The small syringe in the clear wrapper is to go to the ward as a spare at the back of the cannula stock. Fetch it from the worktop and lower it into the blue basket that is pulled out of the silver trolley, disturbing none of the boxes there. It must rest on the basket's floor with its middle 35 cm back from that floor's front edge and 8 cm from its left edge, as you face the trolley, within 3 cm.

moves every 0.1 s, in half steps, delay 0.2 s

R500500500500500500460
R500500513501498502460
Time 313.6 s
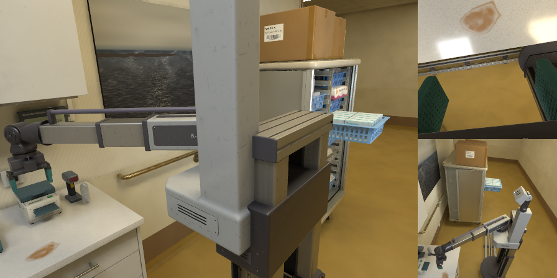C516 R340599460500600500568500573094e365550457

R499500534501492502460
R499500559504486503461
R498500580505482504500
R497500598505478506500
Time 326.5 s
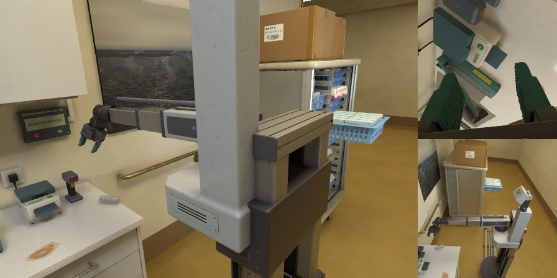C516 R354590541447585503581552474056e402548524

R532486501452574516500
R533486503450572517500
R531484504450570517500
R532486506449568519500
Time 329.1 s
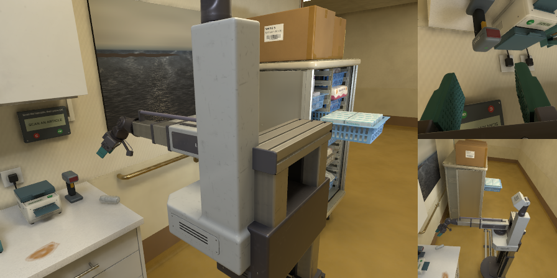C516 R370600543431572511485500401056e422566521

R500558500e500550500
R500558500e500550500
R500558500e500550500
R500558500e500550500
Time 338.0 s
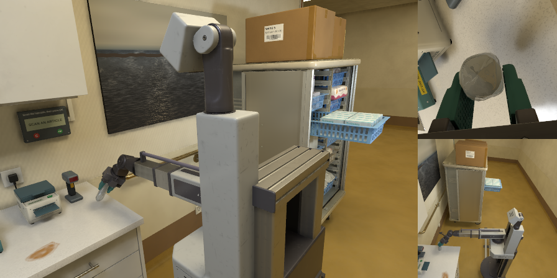C516 R367640534430571511565556551033e420605513

R496500488558442490500
R496500488556442491500
R495500491550448492500
R496498493542458494500
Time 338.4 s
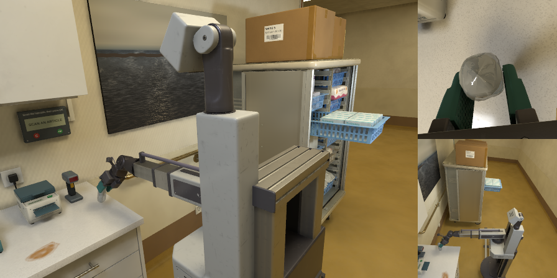C516 R366640532430571511540525588033e420605511

R497500495531470495500
R499500494521478496500
R499500498511488499500
hold
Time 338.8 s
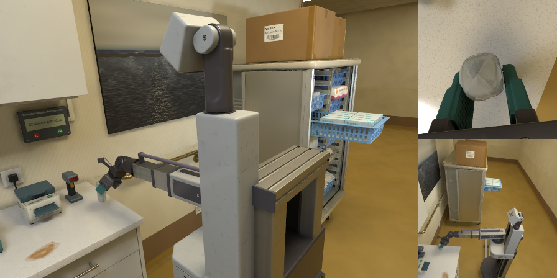C516 R366640531430571511518502598033e419605510

hold
R500500500500500500500
hold
R502504499
R500518500e500518500
R500532500e500532500
R500542500e500540500
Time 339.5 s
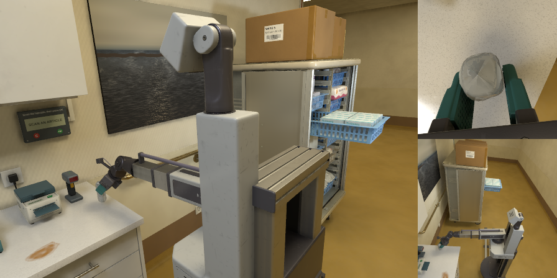C516 R366640531430571511516500599033e419606510

R500534500e500534500
R500518500
hold
hold
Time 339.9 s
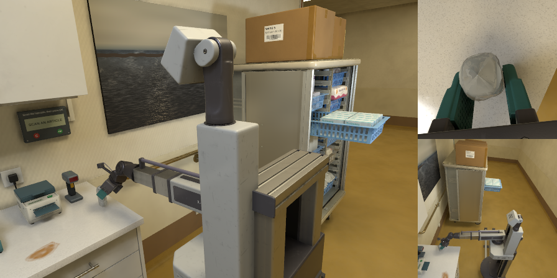C516 R366647531430571511516500599033e419613510

R500500500500500500520
hold
hold
hold
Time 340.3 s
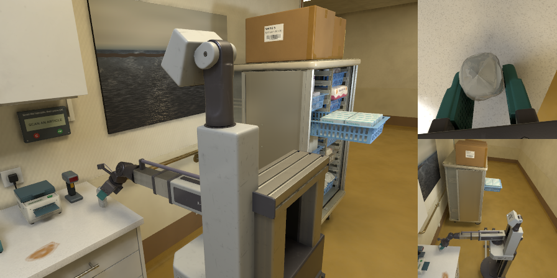C516 R366647531430571511516500599033e419612510

hold
hold
hold
hold
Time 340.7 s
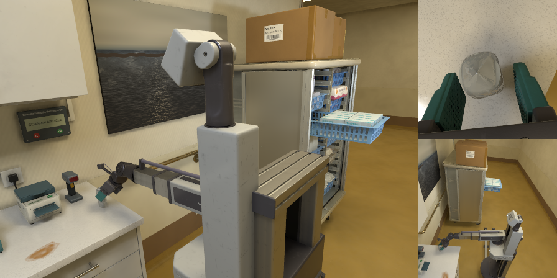C516 R366647531430571511516500599053e419612510

R500500500
R500490500e500490500
R500474500e500474500
R500454500e502458499
R500442500e504450498
R500436500e505448497
R500438500e504450498
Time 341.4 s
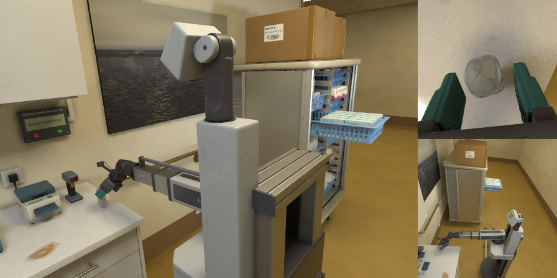C516 R366641531430570511516500599053e420606510

R500444500e502450499
R500456500e496450500
R500474500e496468500
hold
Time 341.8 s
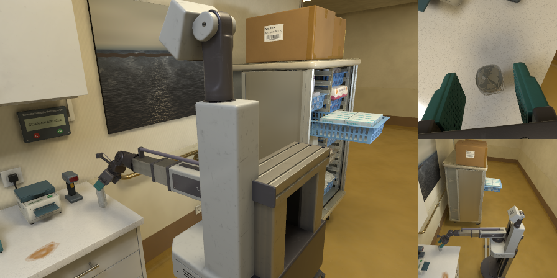C516 R366631531429570511516500599053e420596510

hold
R498510501499500494500
R496516500500500487500
R492524502498500479500
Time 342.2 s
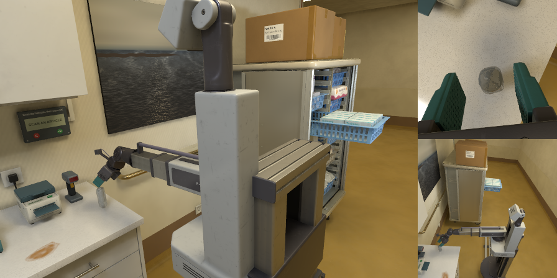C516 R366629531430571511516500599053e419594510

R492530502495500473500
R494532501494500467500
R496534500495500464500
R496532500495500464500
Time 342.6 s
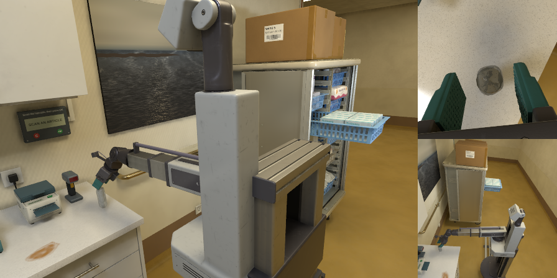C516 R364634531442581509516500599053e412594512

R496528500495500464500
R498522501495500469500
R500516500495500473500
R500510500496498479500
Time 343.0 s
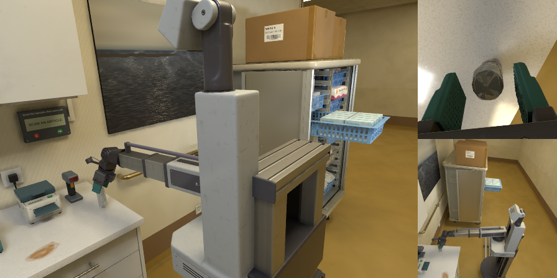C516 R364639531462592506516500599053e402594514

R500506500499498485500
R500504500
hold
hold
